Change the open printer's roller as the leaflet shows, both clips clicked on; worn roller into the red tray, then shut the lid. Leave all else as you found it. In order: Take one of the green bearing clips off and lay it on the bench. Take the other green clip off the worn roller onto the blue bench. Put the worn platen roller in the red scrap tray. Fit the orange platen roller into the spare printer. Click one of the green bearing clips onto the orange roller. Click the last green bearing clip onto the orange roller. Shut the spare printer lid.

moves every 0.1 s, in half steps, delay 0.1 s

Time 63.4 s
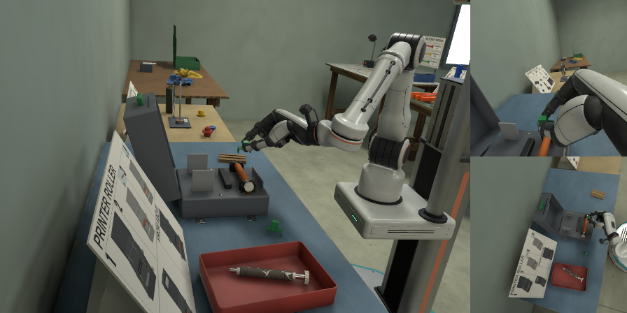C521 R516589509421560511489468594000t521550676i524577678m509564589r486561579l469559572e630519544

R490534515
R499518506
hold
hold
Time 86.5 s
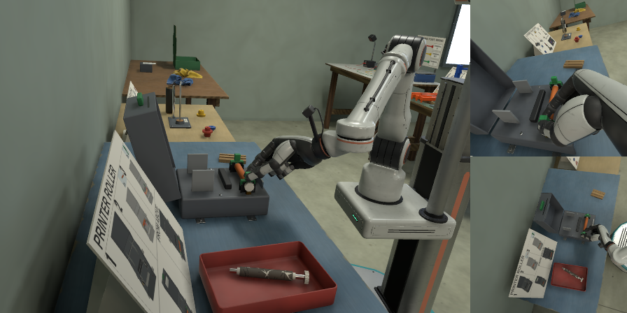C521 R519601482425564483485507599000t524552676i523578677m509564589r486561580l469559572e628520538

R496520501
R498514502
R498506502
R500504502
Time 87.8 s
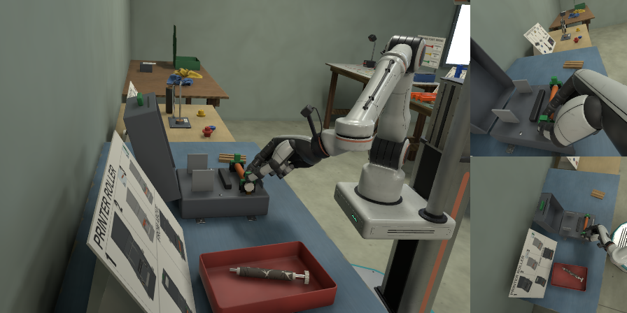C521 R519601482426565484485507599002t523549676i523581678m509564589r486561580l469559572e628521539

Rt498483500i498516500m500499505r500496505l500498504
Rt499487500i499516500m499499511r500498509l501497508
Ri499514501m499501507r500499507l501498507
R506496503t500500501i499510501m500500504r500500506
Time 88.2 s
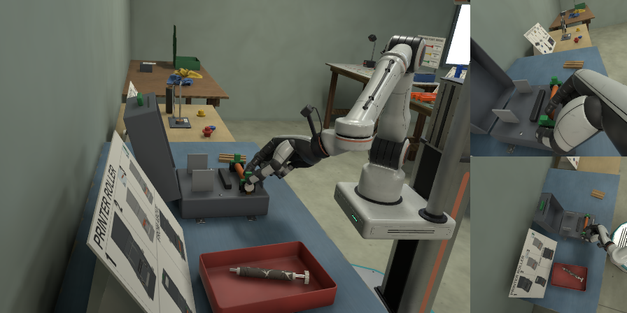C521 R519601482426565484485507599022t521535676i522594677m509562596r486558586l469557577e628520539

R517486505504496501500t500495501i499513501m500500503l501500502
R523468508508492503500t500490501i499517500m500500503r500500503l501500502
R517444509509490507500t500485500m500500503l500500502
R497430508507492507500t500488500m500500504
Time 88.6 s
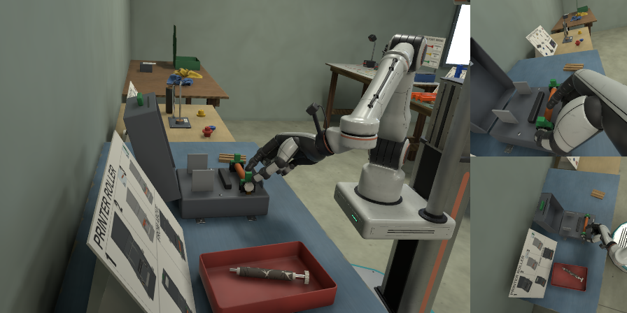C521 R522598483426565484482504598036t521529677i521610678m509562602r486558592l470556583e631519541

R463426504503496507500
R433428502i501500500
R421434502499500506500
R418436504499500508500
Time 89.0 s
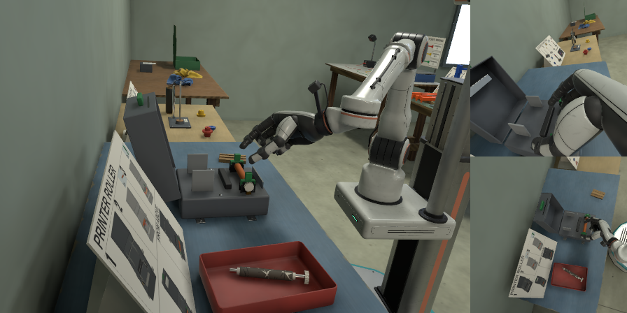C521 R515583483424563483478500598051t521517677i521617678m509562606r486557593l469556584e631519544

R420438504499500508500
R419442502499500508500
R415442501499500508500
R415446503497500508500
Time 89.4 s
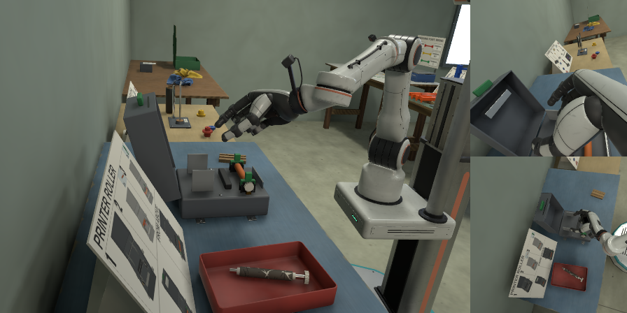C521 R497569484422560483478499598051t521517677i522617678m509562606r486557593l469556584e625521540

R415444503496500510500
R415446503498500510500
R413450503498498510500
R409454502498498510500
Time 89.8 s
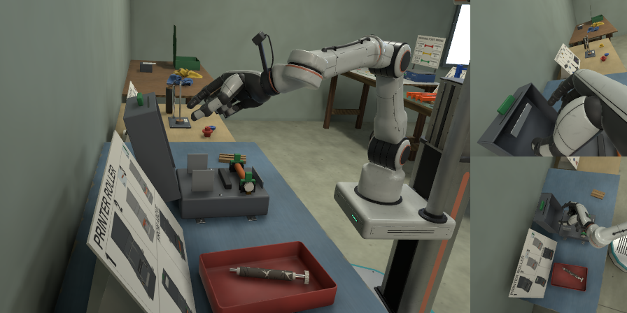C521 R478557484419556483479499598051t521517677i522617678m509562606r486557593l469556584e615526534

R407458502498500510500
R411470502497500508500
R421494500497500508500
R438512498
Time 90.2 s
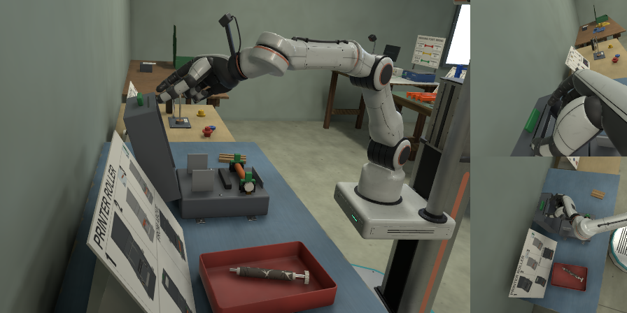C521 R458549484417553482478500598051t521517677i522617678m509562606r486557593l469556584e600535528

R460522494
R478520497
R490512498499498504500
R496506501
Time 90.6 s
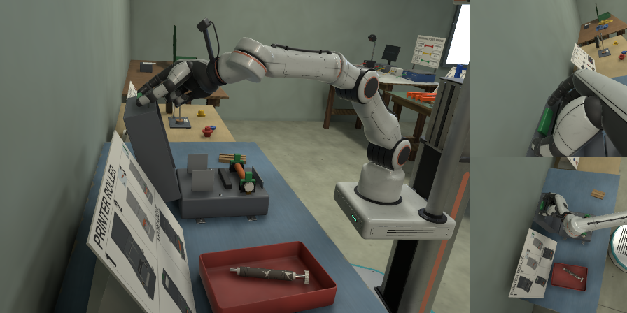C521 R447553483416551482478500598051t521517677i522617678m509562606r486557593l469556584e592543524

hold
hold
hold
hold
R506498503t500501499i500499500
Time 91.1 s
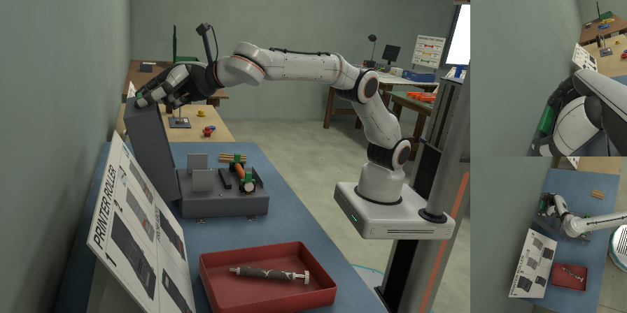C521 R447554483415550481478499597051t521517677i522617678m509562606r486557593l469556584e592543524

R508498503t500505499i500495500
R508498503t500505500
Rt500505500i500495500
Rt500504500i500496500
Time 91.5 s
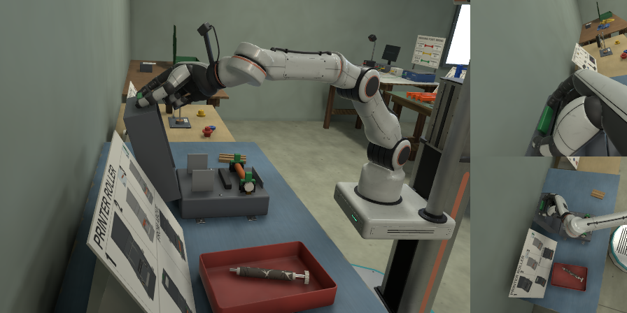C521 R447554483415550481478499597045t522521676i522613678m509562606r486557593l469556584e593542525

Rt500504500i500496500
Rt500503500i500496500
Rt500504500i500496500
Rt500504500i500501500
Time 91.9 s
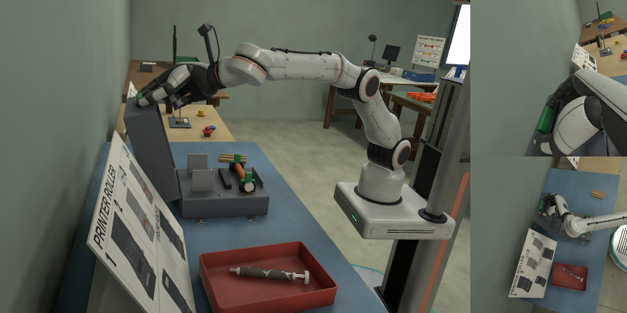C521 R447554483415550481478499597038t522526676i522608678m509562606r486557593l469556584e593542525

Rt500504500
Rt500499500
Rt500504500i500494500m500500499l501500500
Rt501510499i501488499m500499495r500500496l501500497
Rt501515498i501484498
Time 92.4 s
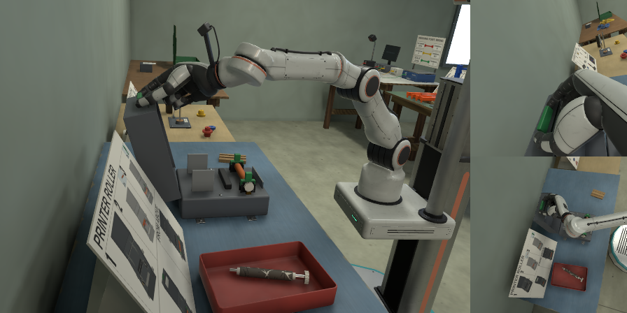C521 R447554483415550481478500597035t522528676i522608678m509562606r486557593l469556584e593542525

R506496503m500500495r500500496l501501496
R521490507t500515497i501484497m500500495r500500496l501501496
R541484510500500498500r500500496
R568476517501500496500m500500496r500501496l500501497
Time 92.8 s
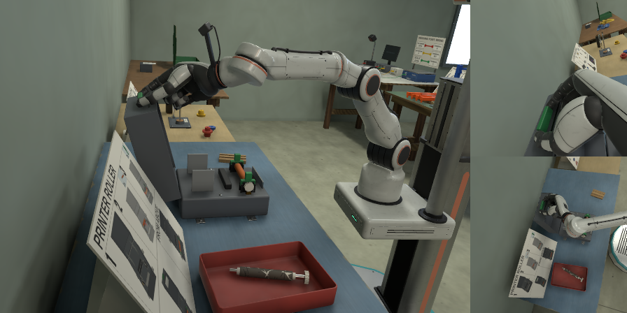C521 R449553483415550481478499597032t522530677i522606678m509562599r486557588l470557579e595541526

R586476521t501515497m500500496r500501496l500501497
R598482523501502494500
R598490523501502492500t500515497m500500496r499501496l500501497
R598498523501500492500
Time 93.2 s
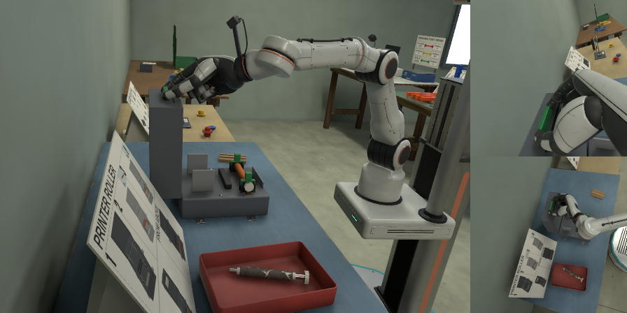C521 R465549487416551481478499598032t523530677i521606678m509562594r486558583l470558575e608529533

R596506523501500492500t499515497m500501497r499502498l500501498
R594516523
R594522523503502492500m500502498r500502499
R594532523503502492500
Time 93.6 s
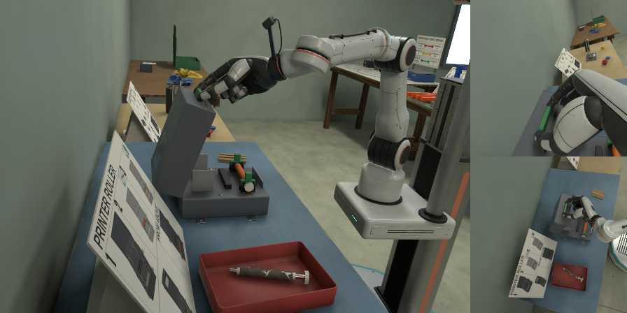C521 R486550492418553481477500597032t523531676i521606678m509563590r486560580l469559573e624520543

R590538522501502492500
R584546521501500492500
R578552520501500492500
R574558520501502492500
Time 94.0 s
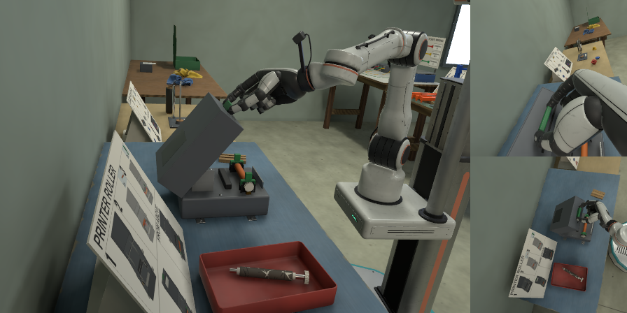C521 R505559496420557482477499597033t522531676i521606678m509564589r486561580l469559573e636517553

R570564517501502492500
R564570516
R558574517501500494500
R552578514501500492500
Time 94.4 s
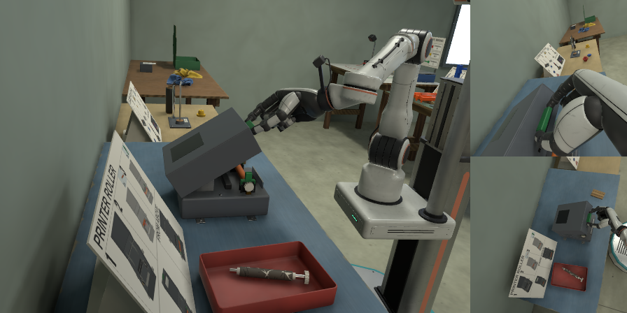C521 R521573499421559482478500598033t521530676i521606678m509564589r486561580l469559573e642516559

R545578513501500492500
R537576512
R529568511501500494500
R521554507
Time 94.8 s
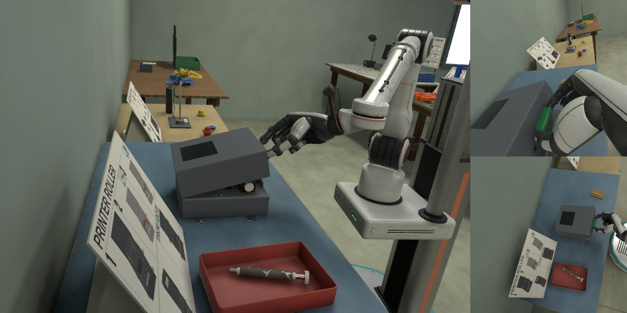C521 R530591501423561483478499597034t521530676i521606678m509564589r486561580l469559573e643516560

R515542506501502494500
R509526505
R507518505
R507512505
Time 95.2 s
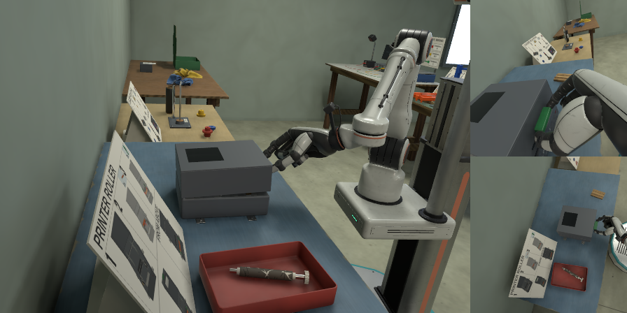C521 R533601502424563484478499598034t521530676i521606678m509564589r486561580l469559573e641516558

R505508505
R505504505500500498500
R505504505
R505506505
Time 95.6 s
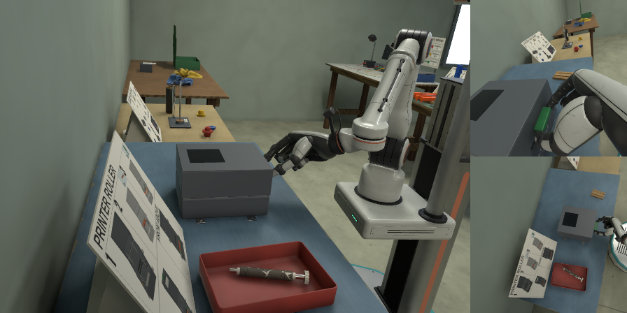C521 R533603502425564484478499598034t522530676i521605678m509564589r486561580l469559573e641516557

R503508505t498515497
R503508505
hold
hold
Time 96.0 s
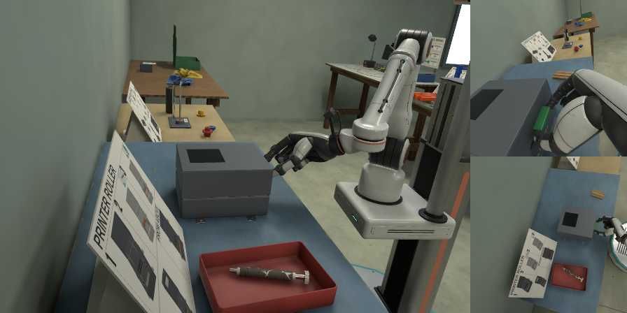C521 R534604502425564483478499598034t524530677i522605678m509564589r486561580l469559573e641516557

hold
R501502504t498508499i501493499
R501500504t499500500i500499500
Rt500499500i500501500
R503498505t500499500i500502500
R515486506t500499500i500502500
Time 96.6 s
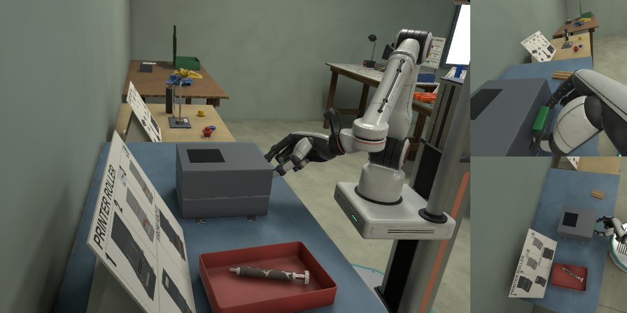C521 R534604503425564484478499598036t524527677i522606678m509564589r486561580l469559573e641516557

R529474509t500498500i500503500
R549460512t499490499i500508500m500498506r500499502l501498503
R561448513t498485500i499514500m500497510r500497509l501496505
R568442517t498483500i499517500m500499512r500499507l501497508
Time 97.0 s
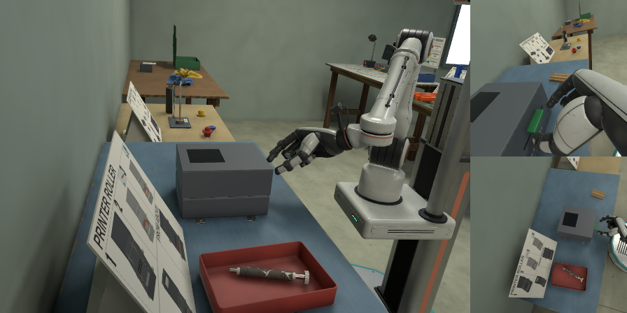C521 R540599504425564484478499598042t524523677i522611678m509563590r486560581l469559573e645516563

R564446516t498484500i499517500m500500509r500499504l500500505
R549458512t499489500i500510500m500501506r500500503l500500503
R533472507l500500503
R516486504m500500502r500500503
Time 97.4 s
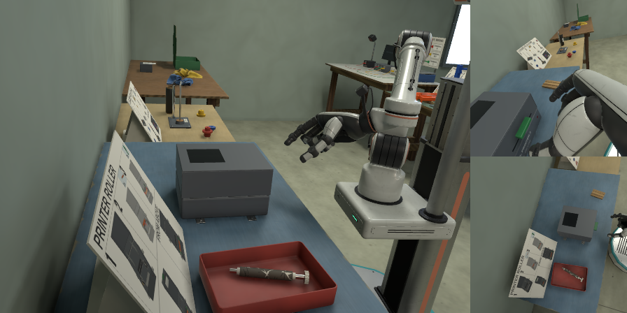C521 R554588507425564483478500598073t521503677i521632678m509562603r486558588l469556581e650517576

Rr500500503l501500503
hold
Rr500499502
hold
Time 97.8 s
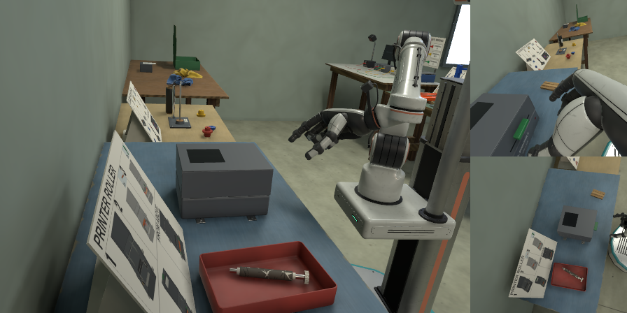C521 R556587508425564484478499598075t521501677i521632678m509562605r486558592l470556584e651517578

Rr500499501
hold
R498500500
hold
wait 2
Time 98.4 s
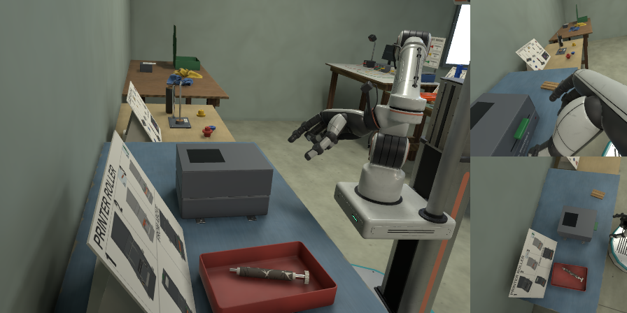C521 R556587507425564484478499598075t521501677i521632678m509562605r486557594l470556585e650517577

hold
hold
hold
hold
